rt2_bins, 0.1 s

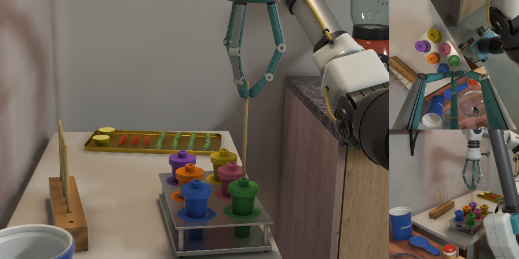R 355 -184 1071, 0 0 -100, -34 94 0, 2, tips 0 -7 199, 6 4 199, -7 4 200. Camera 657 807 1301, -20 -94 -28, -98 21 1

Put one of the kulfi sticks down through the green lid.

0 128 131 127 128 128 128 255 128 128 128 128 128 128 128 128 128
